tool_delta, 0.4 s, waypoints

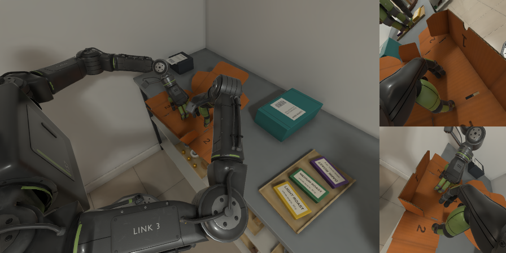R 8 486 457, 0 100 0, -52 0 85, 48, tips 15 15 125, 24 78 125, 6 78 125, -10 40 66, -22 39 60. L -96 591 604, 0 100 3, -65 -2 76, 62, tips 15 -8 124, 23 -85 125, 7 -85 125, -10 -40 66, -21 -39 60. Base. Camera 1428, -5 75 65, 100 7 0

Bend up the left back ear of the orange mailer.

R506561537501500499499t500500500i500500500m500501500r500500500l501500500 L503504512497501500501t500500500i501502501m501496501r500500499l500500500 B500501500
